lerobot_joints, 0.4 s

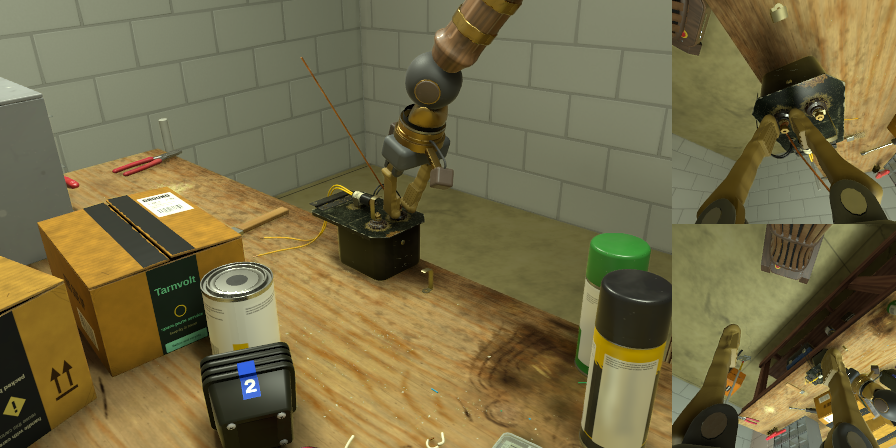R joints 130 10 80 97 128 84 -99, 363 23 379, 0 0 -100, 0 100 0, 100. L joints 120 28 13 88 -21 -20 -38, 564 304 103, 28 -21 -94, 58 82 -1, 15. Torso joints 458. Camera 322 1119 468, 36 -83 -42, -93 -37 -6
{"right_j1.pos": 130.1, "right_j2.pos": 10.5, "right_j3.pos": 79.6, "right_j4.pos": 97.5, "right_j5.pos": 128.0, "right_j6.pos": 84.0, "right_j7.pos": -98.8, "right_grip.pos": 100, "left_j1.pos": 120.3, "left_j2.pos": 28.1, "left_j3.pos": 12.7, "left_j4.pos": 87.8, "left_j5.pos": -20.9, "left_j6.pos": -20.3, "left_j7.pos": -37.5, "left_grip.pos": 15, "t1.pos": 458.5}

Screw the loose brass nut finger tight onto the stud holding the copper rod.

{"right_j1.pos": 130.1, "right_j2.pos": 10.3, "right_j3.pos": 79.6, "right_j4.pos": 97.4, "right_j5.pos": 128.0, "right_j6.pos": 84.0, "right_j7.pos": -98.7, "right_grip.pos": 100, "left_j1.pos": 123.6, "left_j2.pos": 14.4, "left_j3.pos": 1.4, "left_j4.pos": 94.2, "left_j5.pos": -9.6, "left_j6.pos": -8.1, "left_j7.pos": -12.4, "left_grip.pos": 8, "t1.pos": 458.5}
